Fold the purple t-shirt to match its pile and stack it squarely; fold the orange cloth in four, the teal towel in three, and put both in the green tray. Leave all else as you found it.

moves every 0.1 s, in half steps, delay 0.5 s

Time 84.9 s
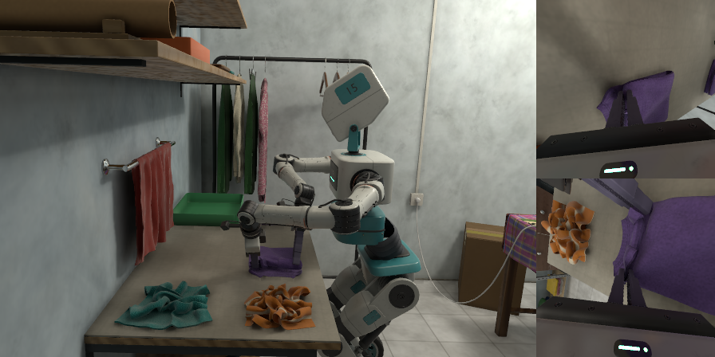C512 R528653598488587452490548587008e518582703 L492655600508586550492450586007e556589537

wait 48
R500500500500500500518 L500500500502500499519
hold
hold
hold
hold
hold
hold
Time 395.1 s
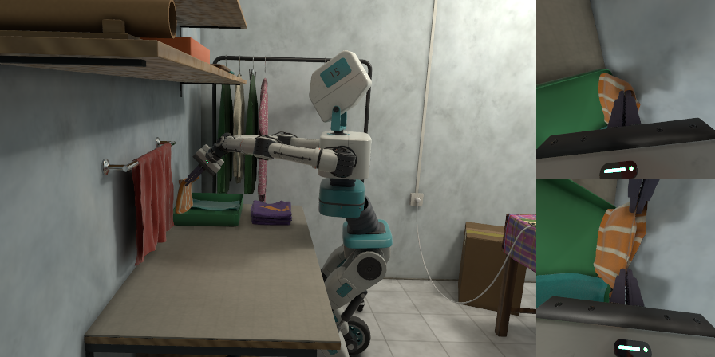C512 R405612767432572486428431500003e523569798 L405612732431572508428431501002e498560667

hold
hold
hold
hold
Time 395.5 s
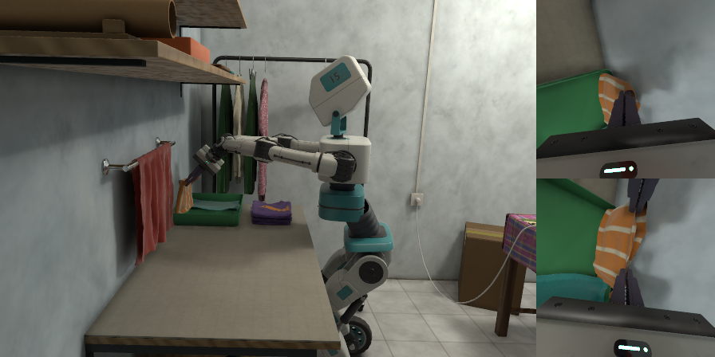C512 R405613767432572487427431501003e523570798 L405613732431572508428431501002e498562667

hold
R505500501 L507500500499500498500
R514500501500500496500 L514500501500500496500
R523498500499500491500 L523498500500498493500
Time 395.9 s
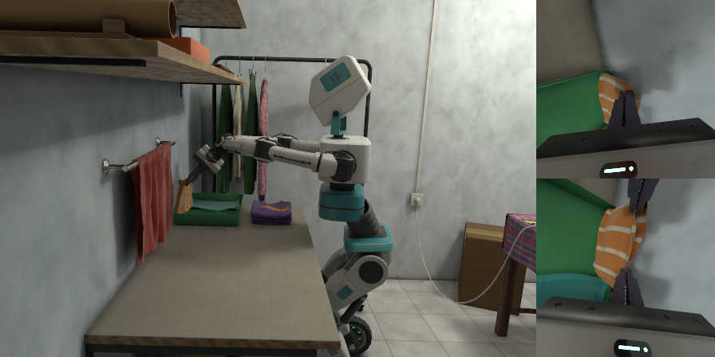C512 R405613767432572487427431500003e523570798 L405613732431572508428431501002e498562667

R532496499500500488500 L532498499500498488500
R539498500501500486500 L539496500499500487500
R545498501501500486500 L542496500500500484500
R545498501500500484500 L544498499500500484500
R545500501500500484500 L547500500500500484500
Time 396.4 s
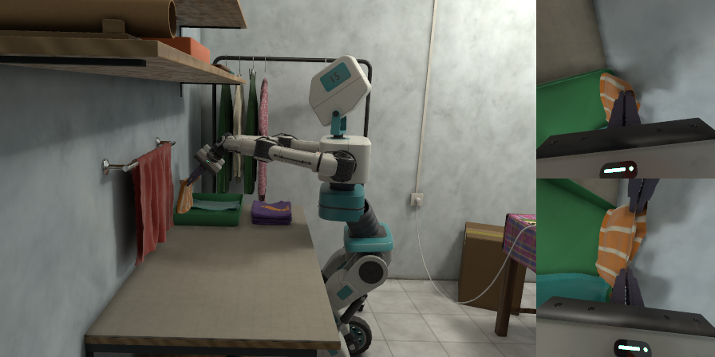C512 R408613767434574486425433501003e524569799 L408613732433574508426433501002e498561666

R546500498500500484500 L547500500500500484500
R547498500501500483500 L547500500499500482500
R545498501500500481500 L545500501499500482500
R544500499499500482500 L544500499500500484500
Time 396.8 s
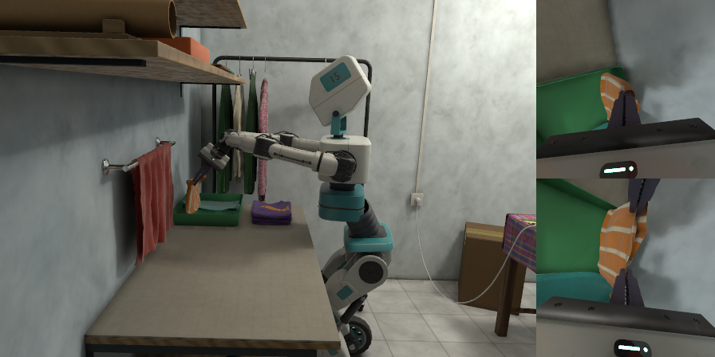C512 R417612767442580487419442501003e526567803 L417612732442581507419442501002e498558664

R544502499500500484500 L544500499500500484500
R546500498500500484500 L544500499500500481500
R545500501500500481500 L545502501500500481500
R544502499500500481500 L544502499500500484500
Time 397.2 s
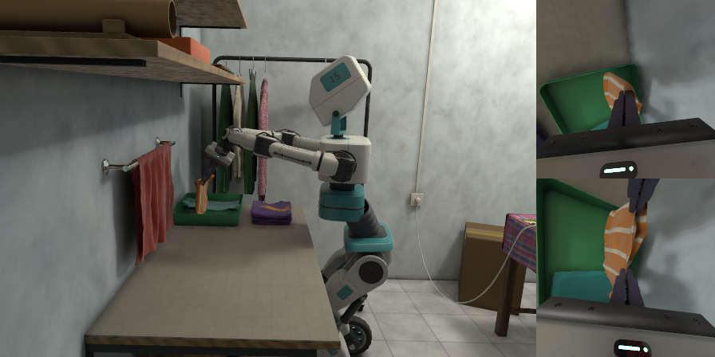C512 R427612767453587487412452501003e528565805 L427612732452588507412452501002e498556663

R544504499500500484500 L544502499500500484500
R545504501500500484500 L544502499499498482500
R544502499499500482500 L545504501499500482500
R544504499500500481500 L544506499500500484500
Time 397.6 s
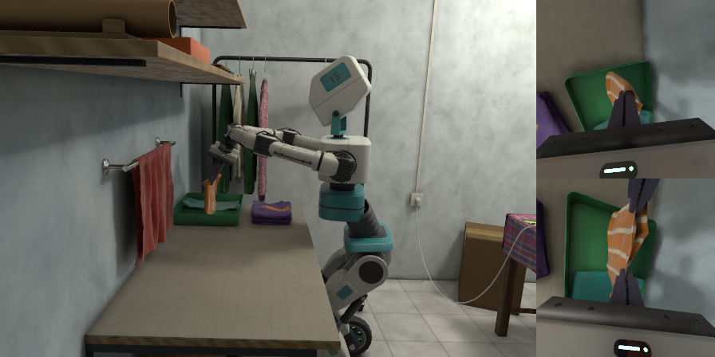C512 R437612767464592486407463501003e529563806 L437612732464593507407464501002e498555661

R544504499501500483500 L544506499501500483500
R542504500500500484500 L544506499500500481500
R538504501500500484500 L537504499500500484500
R532504499501500486500 L532504499499500487500
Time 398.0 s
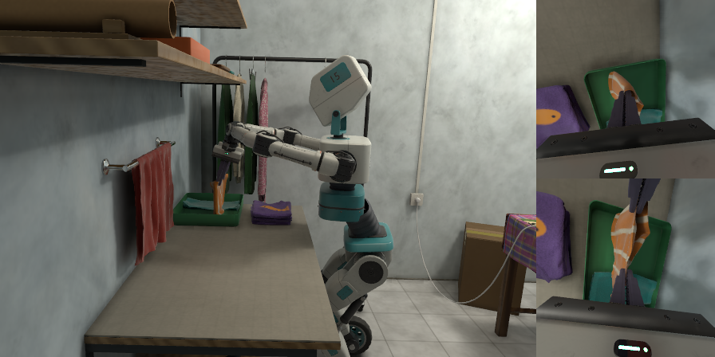C512 R446612767475596486403475501003e530562807 L446612732475597507403475501002e498555661

R525504499501500490500 L525504499499500491500
R518504499500500493500 L516502500500500493500
L507500500
L503500501
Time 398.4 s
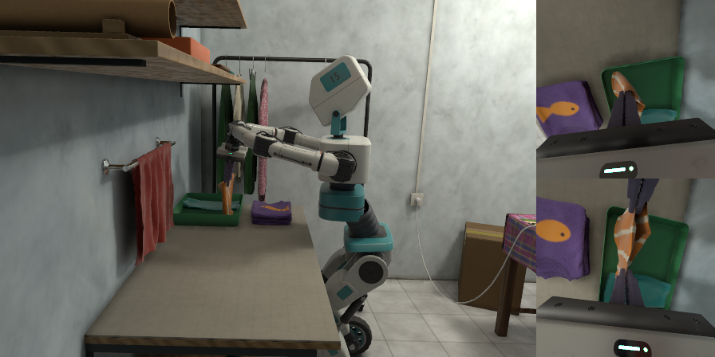C512 R455613767487598486401487501003e531562808 L455613732487599507401487501002e497556660

R500500500
hold
hold
hold
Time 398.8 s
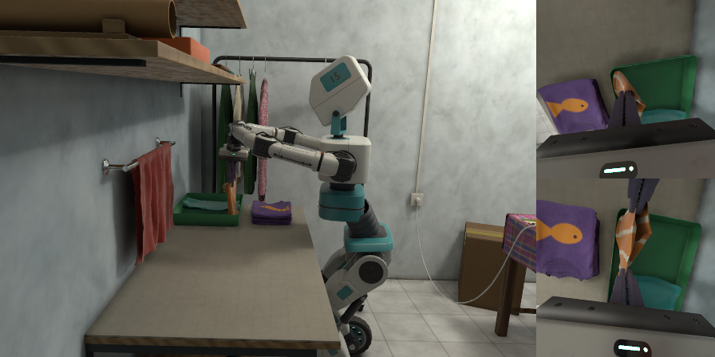C512 R459614766492599486400492501003e531562808 L459614731493599507400493501002e497556660

hold
hold
hold
hold
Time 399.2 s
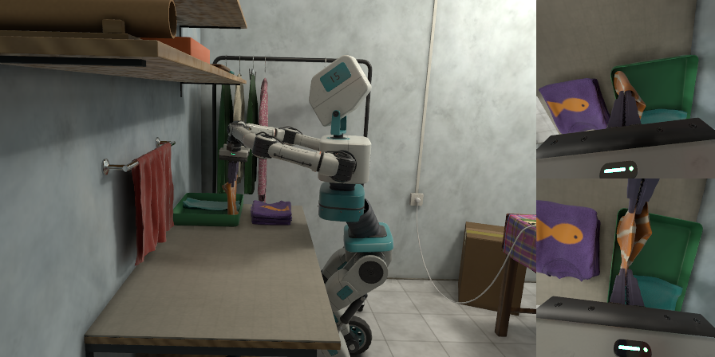C512 R459614766492599487400493501003e531562808 L459614731493599507400493501002e497556660

hold
hold
hold
hold
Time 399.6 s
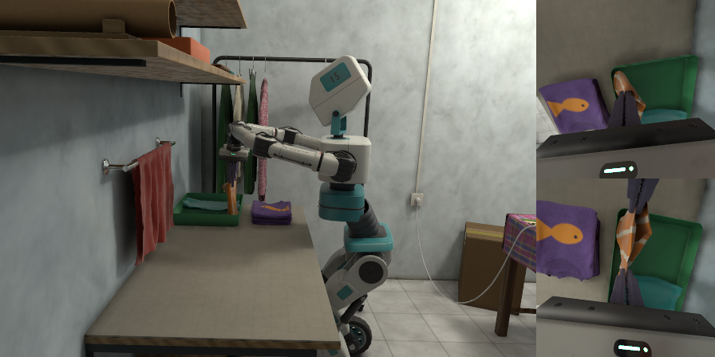C512 R459614766492599487400493501003e531562808 L459614731493599507400493501002e497556660

hold
hold
hold
hold
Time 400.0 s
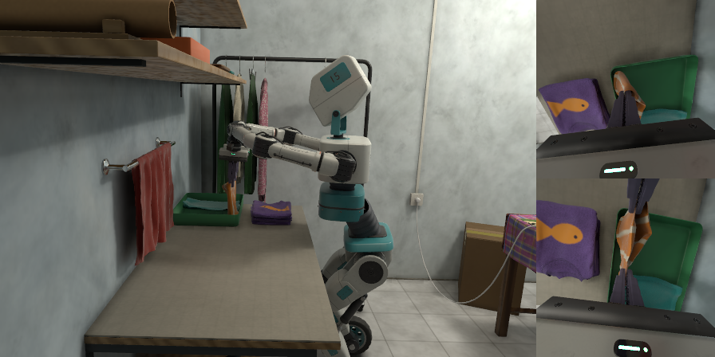C512 R459614766492599487400492501003e531562808 L459614731493599507400493501002e497556660

R500502500 L500502500
R498504501 L497506499
R496508500498500501500 L495508499499500503500
R494510501 L493510500
R491510501499500503500 L491512501
R488512500 L488514500499500503500
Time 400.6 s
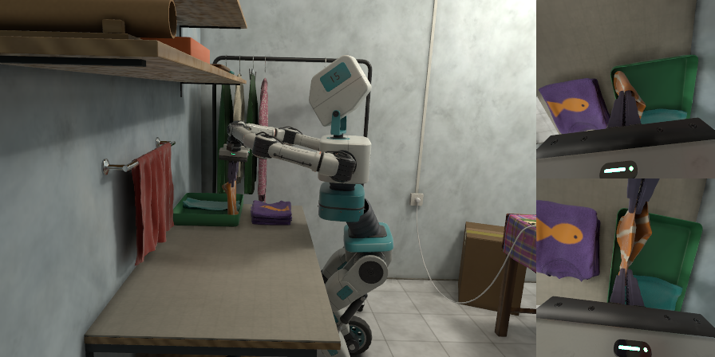C512 R459614766492599487400492501003e531562808 L459614731493599507400493501002e497556660

R487516501501498502500 L486516499500500504500
R484516500500498504500 L483516499500500504500
R479516501500500504500 L479514501500500504500
R478514502500502504500 L477514500500500504500
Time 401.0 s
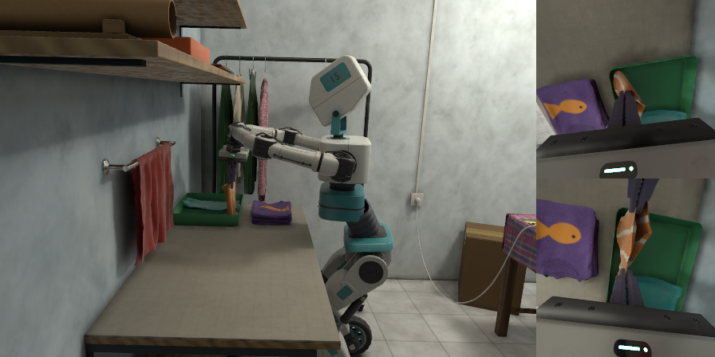C512 R458616767491599486400491501003e531563808 L458616731492599507400492501002e497557660

R475514501501500506500 L474514499500500504500
R474514499500500507500 L474514499500500504500
R475514501500500504500 L475514501500500507500
R475514501500500504500 L477516500500500507500
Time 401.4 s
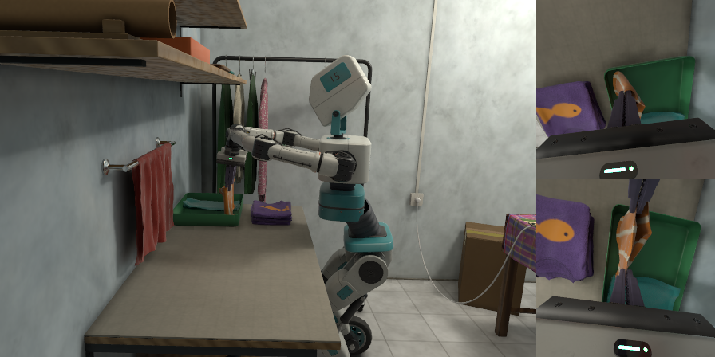C512 R454619767489598486401489500003e529565807 L454619732488599507401488501002e497559661

R477516500501500506500 L477516500501500506500
R477518500502500508500 L477516500500500504500
R479518501501500506500 L477518500500500504500
R479520501501500506500 L478520499501500506500
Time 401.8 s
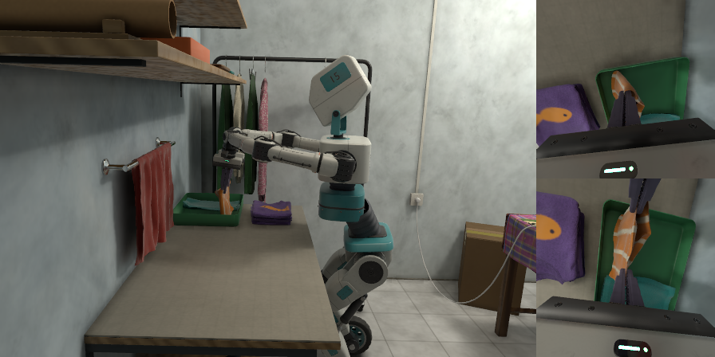C512 R449622767485598486401485501003e528566805 L448623731485599507401485501002e497561662

R478520499501502506500 L478520499501500506500
R477520500501502506500 L477520500501500506500
R478520502 L478520502501500506500
R479522501502500503500 L479522501501500506500
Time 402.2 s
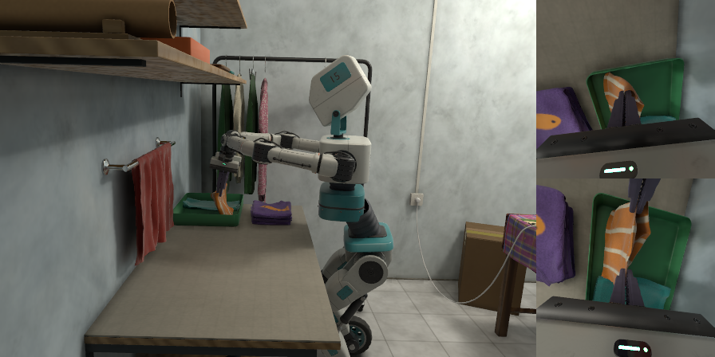C512 R444626767481597487402481500003e526568803 L443626732481598507402481501002e497563663

R478522499501500506500 L479522501503500505500
R478522499501500506500 L478522499503500505500
R479522501501500506500 L478522499500500504500
R479524501501500506500 L479524501500502504500
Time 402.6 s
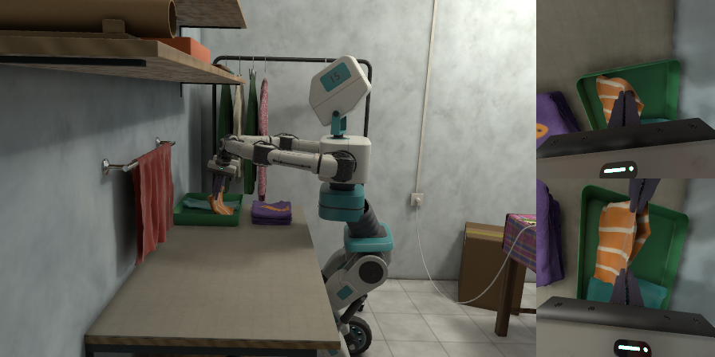C512 R439631767477597488403477501003e525570801 L439631732477597508403477501002e497566664

R481524500501500506500 L480524502501502506500
R481524500 L481522500501500506500
R481524500502502503500 L481522500500500504500
R482524501503502505500 L481524500500500504500
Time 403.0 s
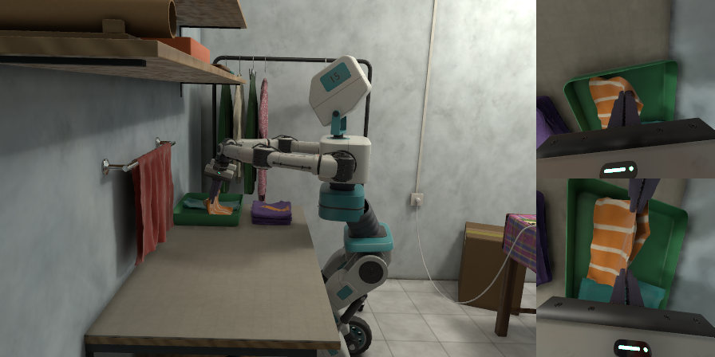C512 R435635767474596489403474501003e524572799 L435635731474596510404474500002e496568664

R482524501501500506500 L481526500501500506500
R484524500500500504500 L484526500
R483524499500500504500 L484524500502500503500
R484524500502500503500 L486524499502500503500
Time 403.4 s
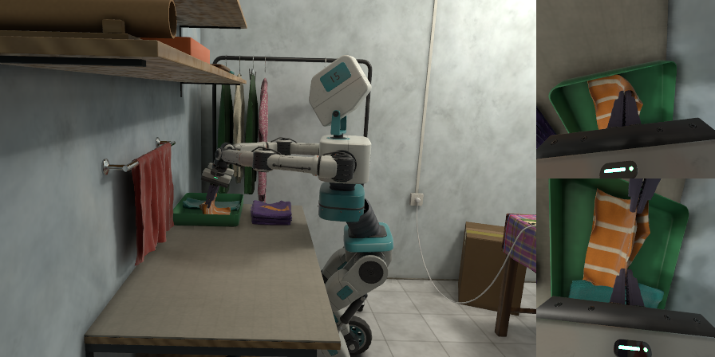C512 R430641767471595490404471501003e522576796 L430641732470595511405470501002e497572666

R484524500502500503500 L486524499500500504500
R487524501502500503500 L486522499
R489522502 L488520500499500503500
R491518501499502503500 L491520501
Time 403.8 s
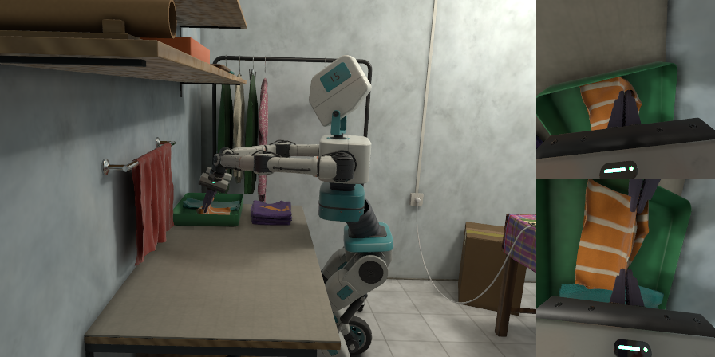C512 R427646767467594490406467501003e521578793 L426646732467594512406467501002e498575668

R492516498 L490516499501500502500
R493514500 L493512500501500502500
R496510500 L496510500
R497506502 L496508500
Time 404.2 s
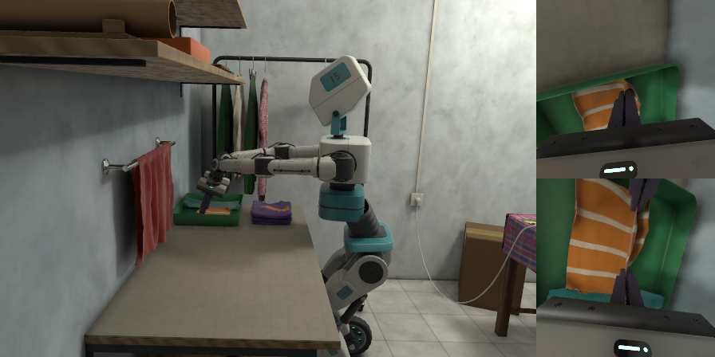C512 R424651767465593491406465500003e520581790 L423651732466593512406465501002e499579670

R498506501
hold
hold
hold
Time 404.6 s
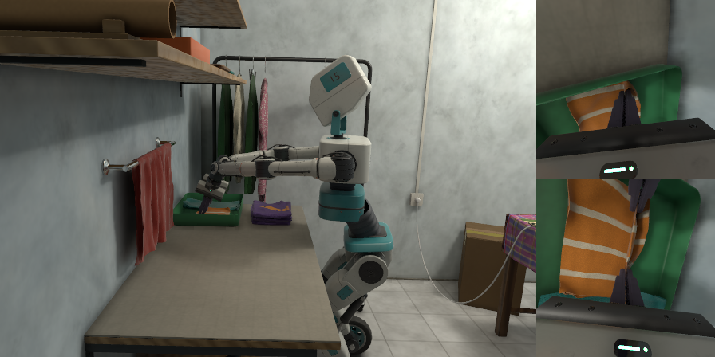C512 R422654767465593491407465501003e520583788 L422654732464593512407464501002e500581672

hold
L500500500
hold
L500502500
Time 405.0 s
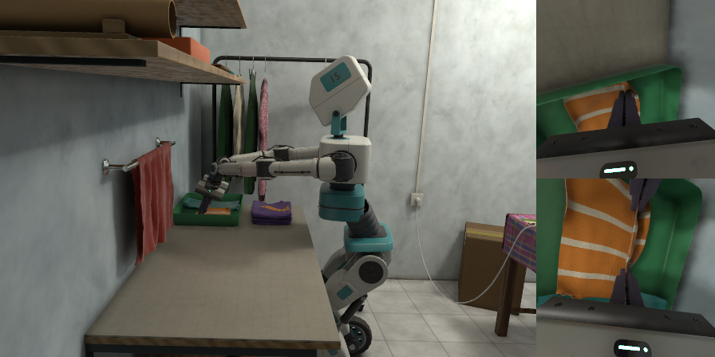C512 R422655767465593491407465501003e519583787 L421654732464593512407464501002e500581673

hold
L500500500
hold
hold
hold
R500500500500498500519 L500500500500500500520
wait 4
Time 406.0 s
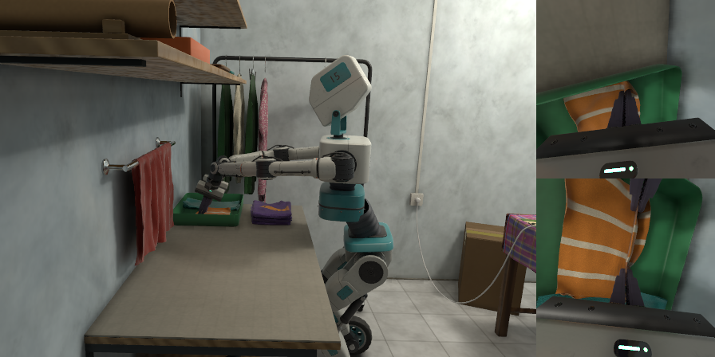C512 R422655767465593491406465501003e519583787 L421654732465593512407464501002e500581673

hold
hold
R497500499 L500502500
L500506500
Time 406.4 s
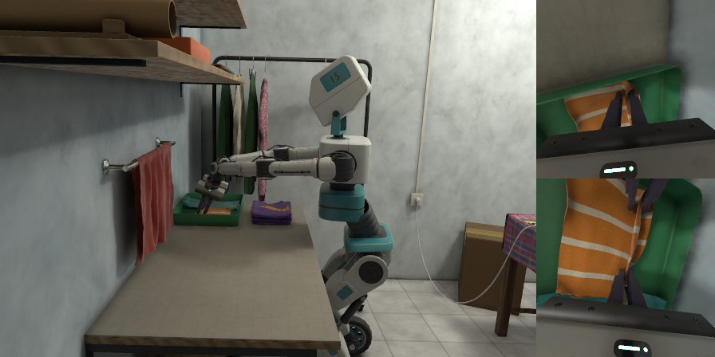C512 R422655767465593491406465500019e519583787 L421654732465593512407464501023e500581673

R497500499501500502500 L497506499501500502500
R497500499
R496500500499500503500 L496500500499500503500
R495500499499500503500 L495500499
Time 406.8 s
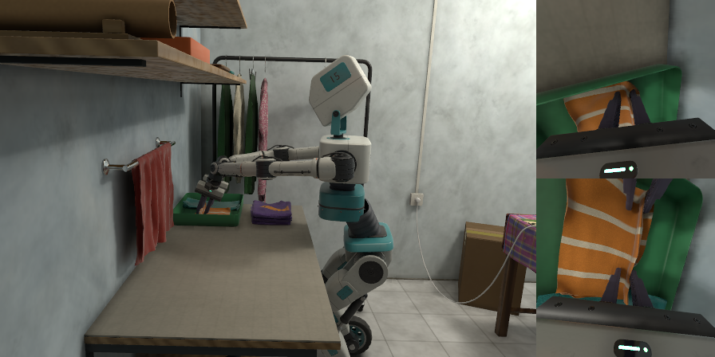C512 R422655767465593491406465500022e519583787 L421654732465593512407464501022e500581673

R494500501499500503500 L495500499499500503500
R493500500499500503500 L494500501
R493500500499500503500 L493500500499500503500
R493500500500500504500 L494500501500500504500
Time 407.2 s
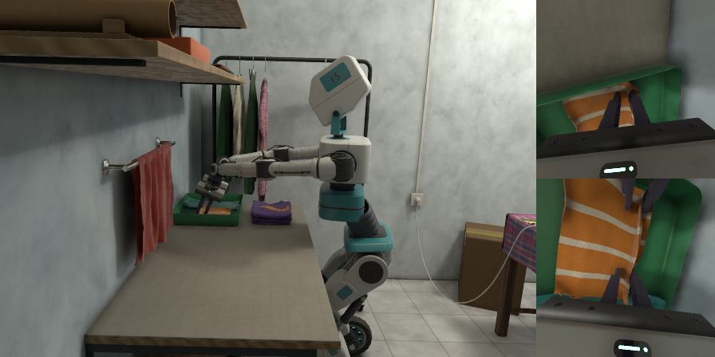C512 R421655767463593491407463500022e519583787 L421655732463592512407463500022e500581673

R493500500 L493500500
R494500501501500502500 L494500501501502502500
R493500500499500503500 L494500501499502503500
R493500500500500504500 L495500499500500504500
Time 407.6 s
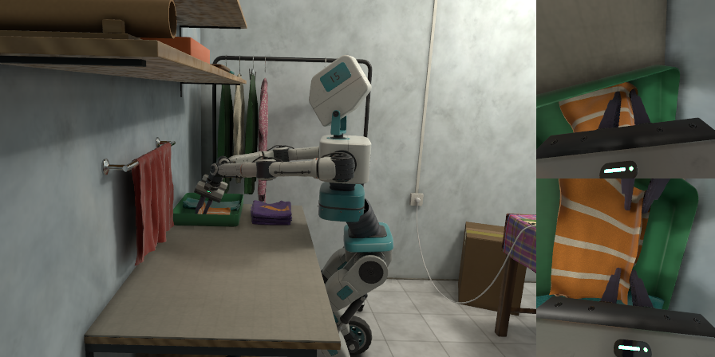C512 R420655767462592491408461501022e519584786 L420655732462592512408461501022e500582674

R494500501 L496500500
R494500501499500503500 L493500500499500503500
R493500500500500504500 L494500501499500503500
R495502499 L494500501500500504500
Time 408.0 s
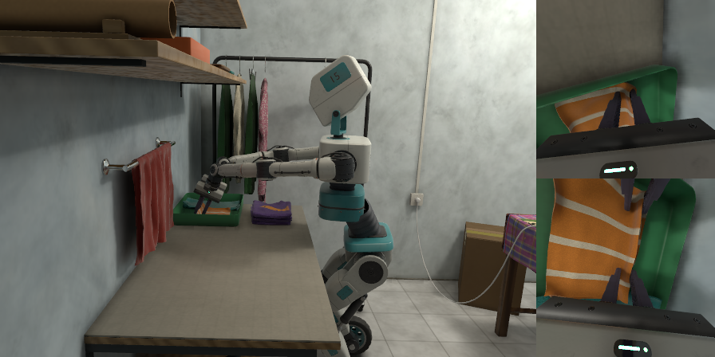C512 R418655767459591491409459500022e519584786 L418655732460591512409459501022e500582673

R495500499499500503500 L493500500
R493500500499500503500 L493502500501500502500
R494500501500500504500 L494502501499500503500
R494500501 L496500500499500503500
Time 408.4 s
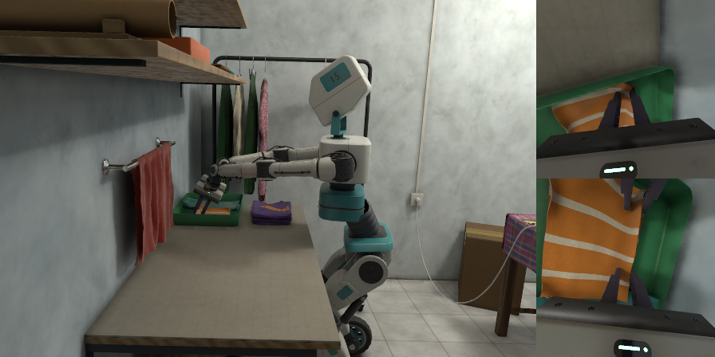C512 R417655767457590491410457500022e519584786 L417655732458590512410457501022e500582673

R494500501499500503500 L496500500500500504500
R493500500500500504500 L493500500
R493500500500500504500 L493500500499500503500
R494498501 L494500501499500503500
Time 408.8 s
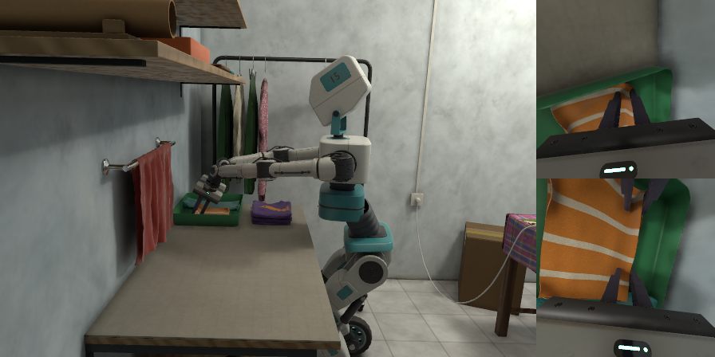C512 R416655767455589491411455500022e519585786 L415655732455589512411455501022e500582674

R493496500499500503500 L493498500500500504500
R493494500500500504500 L493494500500500504500
R494492501500500504500 L493492500500500504500
R494490501500500504500 L495490503
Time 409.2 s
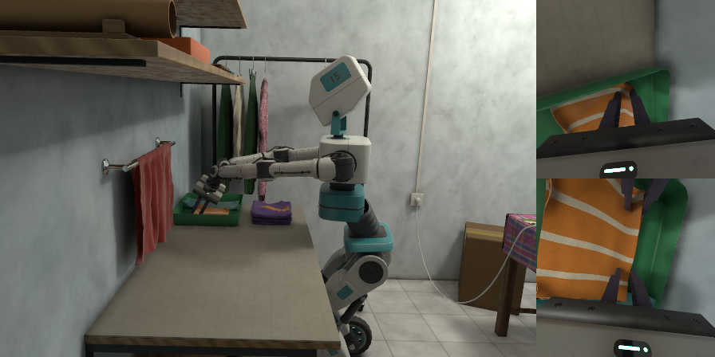C512 R414655767452588491412452500022e519585786 L414655732453588512412453501022e500583674

R496488500 L496490500499500503500
R498488501499500503500 L498490501
R500488500 L498488501501500502500
R501488502500500500500 L498486501
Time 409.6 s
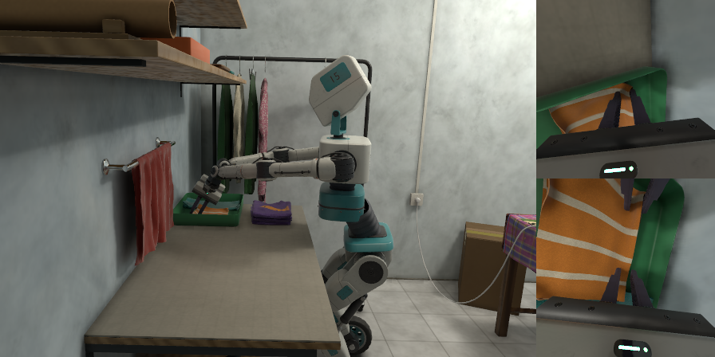C512 R413654767450586491413450500022e520585787 L413654732451586512413450501022e500582673

R501484502 L500484500
R501480502 L503482501
R503478501 L503480501499500498500
R504478500 L505478501
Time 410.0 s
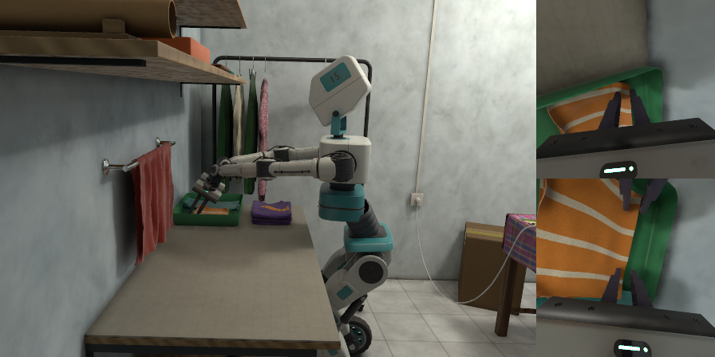C512 R412651767448585491414448500022e520584788 L412652732449585512414449501022e500581673

R504480500501500497500 L505478501
R503482501 L503482501
R503482501 L503484501
R505486501 L503486501
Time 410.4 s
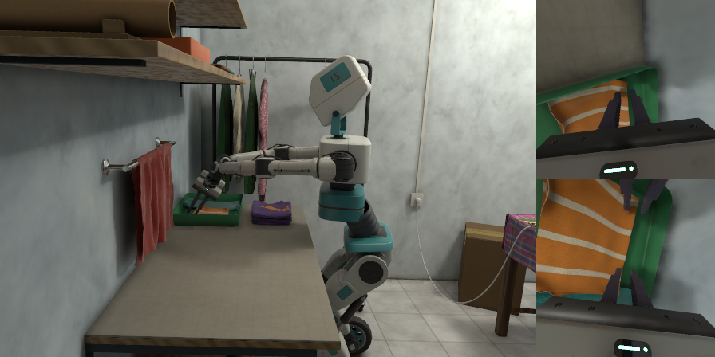C512 R412648767449585491414449500022e520582789 L412648732449585513414449501022e499579671

R503488501 L503488501502500499500
R502492499 L503492501
R502494499 L502496499
hold
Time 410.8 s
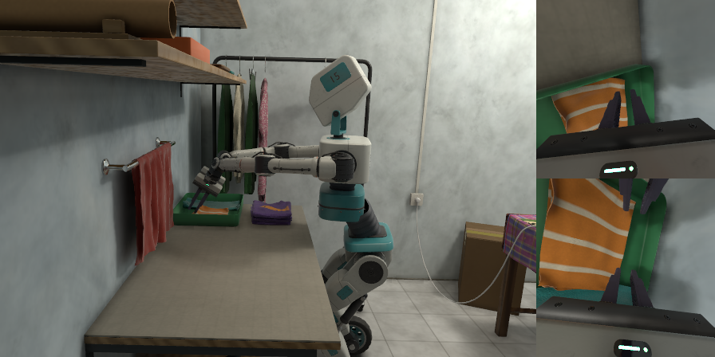C512 R413643767450586492414449500022e520580790 L413644732450586512414449501022e499577670

L500500500
hold
hold
R502496499 L502496499
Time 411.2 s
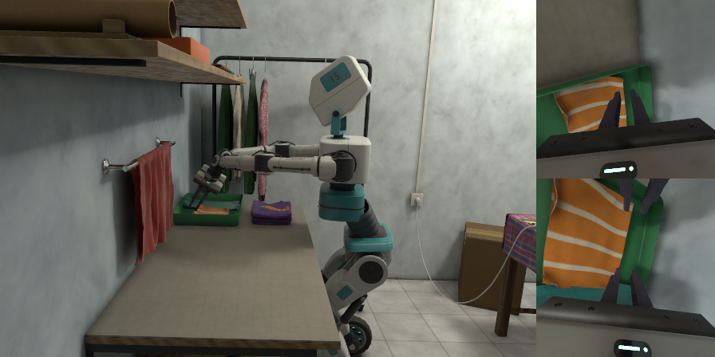C512 R414641767450586492414450500022e521578792 L414641733450586513414450501022e498575669

R504492500 L505492497499502498500
R507486500499502498500 L507484496
R512482500 L510480497497502499500
R514476501497504499500 L513476494
R517472501497504499500 L516472492497504499500
R519466500499504498500 L517466490
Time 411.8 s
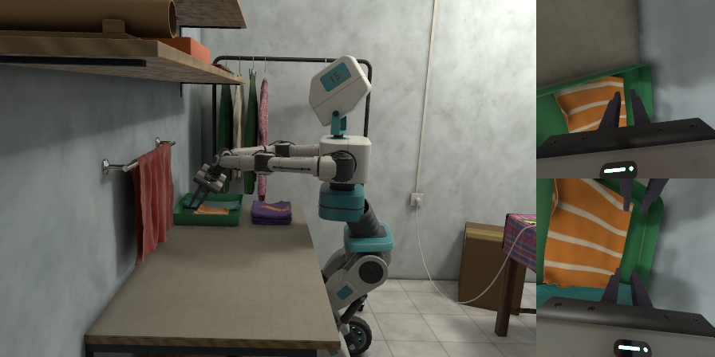C512 R414640767450586492414450500022e521578793 L414641732450586513413450501022e498574668

R522462498499504498500 L522464489499504498500
R525464499496504498500 L525464487499506498500
R525466499496504498540 L526466489499506498540
R525468499498506497540 L527468486497506499540
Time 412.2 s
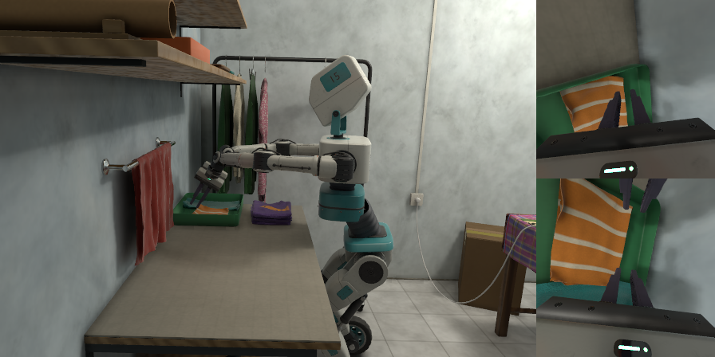C512 R416637768450586492413450502022e522576795 L416637732451586512413450503022e497572666

R525468499499506498540 L528472485497504499540
R526470501497504499540 L529472482496504498540
R528472500496504498540 L530474484498506497540
R528472500498506497540 L532474483499506498540
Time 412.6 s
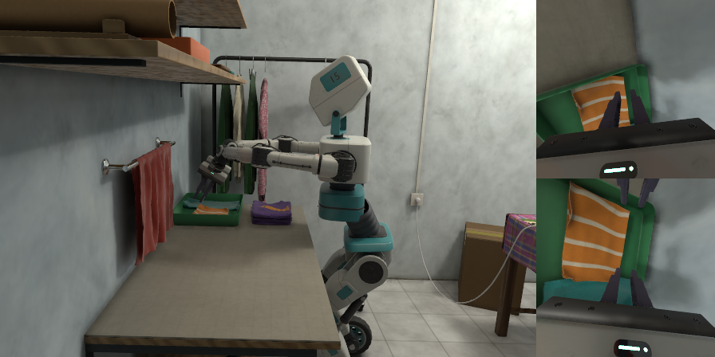C512 R422628768451587492413451506022e525571802 L421629729452587513413451507022e495565656

R527472498498504497540 L532474483497504499540
R528472500497504499540 L534474482497504499540
R531472500497504499521 L535476481496504498540
R531474500498506497500 L534476479498504497523
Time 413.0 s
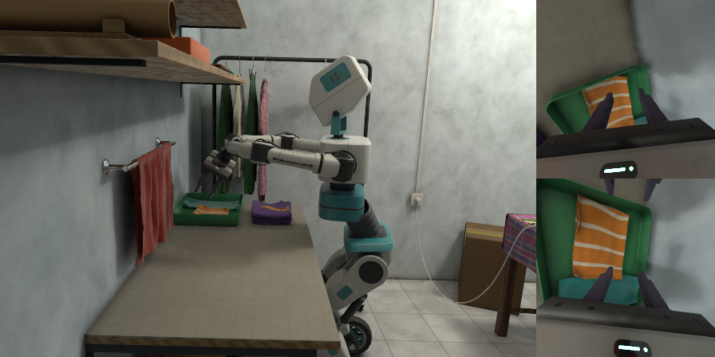C512 R427621768451587492413452511062e528568806 L428622726453587513413452511062e495560650

R529472499498506497500 L537476480498506497500
R529474499496504498500 L538476477497506499500
R529476499497504499500 L538476477497504499500
R531476500499504498500 L538478477497504499500
